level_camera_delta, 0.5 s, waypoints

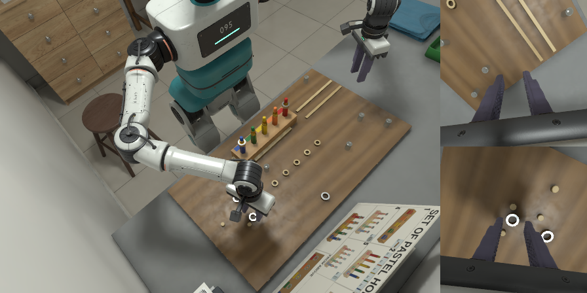R -23 910 317, 0 100 0, -82 0 57, 40. L 362 796 746, 0 100 0, -21 0 98, 36. Base. Camera 970, -11 84 53, 99 14 0

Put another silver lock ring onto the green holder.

R501524497500497500500 L500500500 B500500500
